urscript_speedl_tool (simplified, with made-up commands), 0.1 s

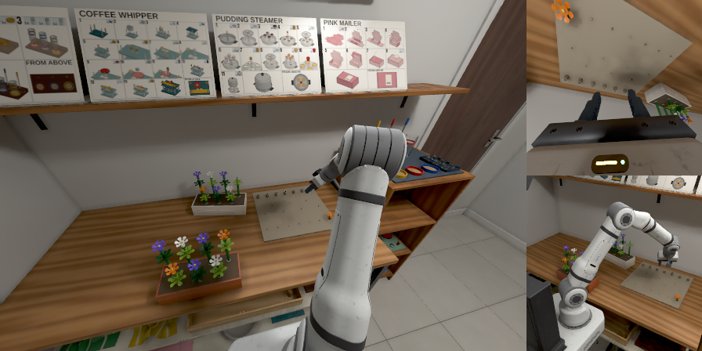R 237 540 680, -31 87 39, -77 1 -63, 49. Base. Camera 765, 0 56 83, 100 0 0

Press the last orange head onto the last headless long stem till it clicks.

speedl(in_tool([0.177, -0.154, -0.004, -0.09, 0.04, -0.04]), a=5)
rq_move(141)
set_base([0.000, 0.000, 0.00])
